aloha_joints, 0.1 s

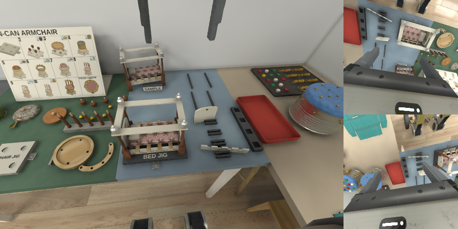R joints 30 125 6 124 138 -101 31, 229 -332 346, 0 0 -100, 0 100 0, 110. L joints 128 0 -96 70 -53 98 -110, 399 -57 350, 0 0 -100, 0 100 0, 110. Torso joints 373. Base. Head -6 49. Camera 118 -9 444, 66 -7 -75, -11 -99 0
[2.225, 0.006, -1.673, 1.216, -0.922, 1.710, -1.920, 1.00, 0.517, 2.175, 0.101, 2.166, 2.402, -1.762, 0.545, 1.00, 0.373, 0.000, 0.000, 0.000, -0.112, 0.851]

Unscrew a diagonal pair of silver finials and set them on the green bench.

[2.220, 0.050, -1.673, 1.289, -0.928, 1.689, -1.906, 0.85, 0.516, 2.176, 0.102, 2.167, 2.403, -1.761, 0.546, 1.00, 0.373, 0.000, 0.000, 0.000, -0.112, 0.850]
